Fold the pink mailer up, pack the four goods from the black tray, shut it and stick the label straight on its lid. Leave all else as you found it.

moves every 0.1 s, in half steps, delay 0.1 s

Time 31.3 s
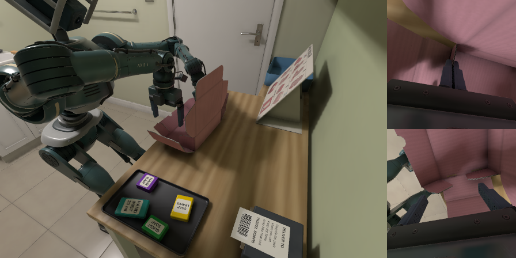C537 R472603395499600500585501447105e433534333 L518621431539589477451500413002e473568515

R492540512500496498500
R490548512
R495536505
R509520494500500502500
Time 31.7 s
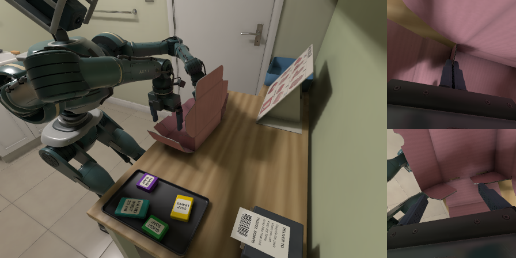C537 R470611397500600500586500449105e434537334 L518621431539589477451500413002e473568515

R526508485503500506500
R535504479505500507500
R536508477503500506486
R531512480501500504500
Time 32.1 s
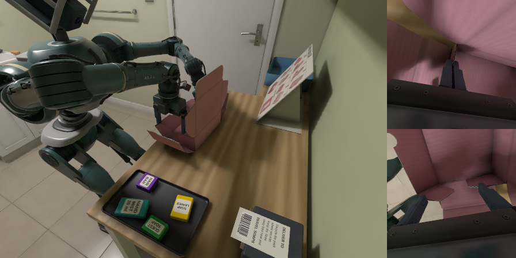C537 R475611394496600503586505449106e435540333 L518621431539589477451500413002e473568515

R524516487501500504476
R521518492e507506507
R520518496497502496484
R516518497494502491500
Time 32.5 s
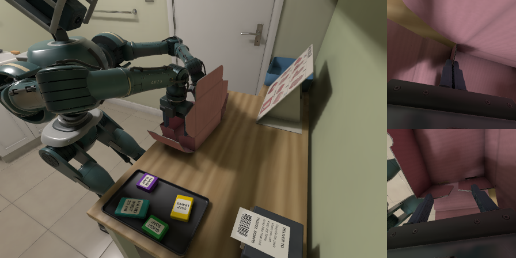C537 R480613392493600504586508449075e437543333 L518621431539589477451500413002e473568515

R514520499493502487500 L500512500503500504522
R512520500494502489500 L498508500
L496496503502500502530
L490464512503500506500
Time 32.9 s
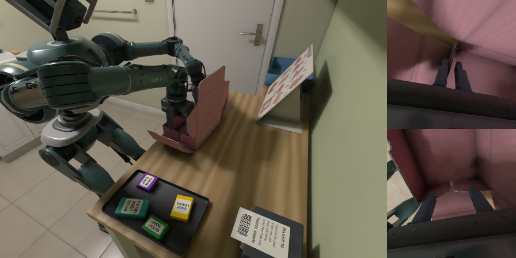C537 R482613392500600501585500447068e437541334 L517622431538590478451500413015e473569515

L482434524506502511500
L487416537509502517500e492454514
L502418551515502524500e495450505
L521432565516502529500e498462498
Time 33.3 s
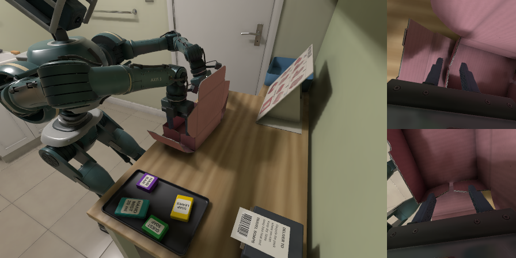C537 R482613392501600500585500447068e437541335 L514608437531594483450500413036e472563517

L533452577516504529500e499474496
L541476586518504529500e501484494
L546494589518504529500e504488487
L541524575515502524500
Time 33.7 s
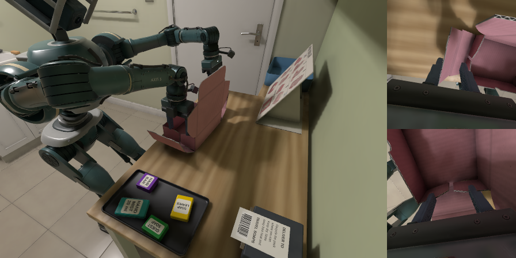C537 R482613392501600500585500447068e437541335 L521599454509599494448500415036e471557517

L531558555509500515500
L518560531505500507500
L509532513
hold
